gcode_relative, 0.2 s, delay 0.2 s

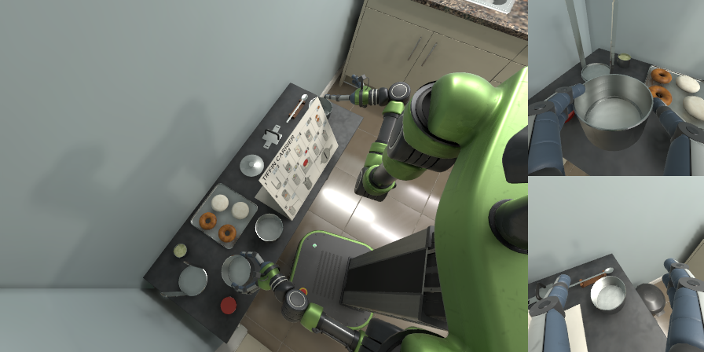R 264 -661 1003, 71 -54 -45, -61 -80 0, 126, tips 0 -75 146, 12 74 147, -12 74 147. L 437 143 901, 88 10 -45, 12 -99 0, 96, tips 0 57 146, 12 -51 148, -12 -62 147. Base. Camera 296 161 1937, 15 -35 -92, -95 -31 -4

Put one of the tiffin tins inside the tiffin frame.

T2 G91 G1 X7.6 Y23.8 Z23.7 A-0.1 B0.0 C7.5 S78.8
T2 M100 (middle) 0.0 1.1 -0.1
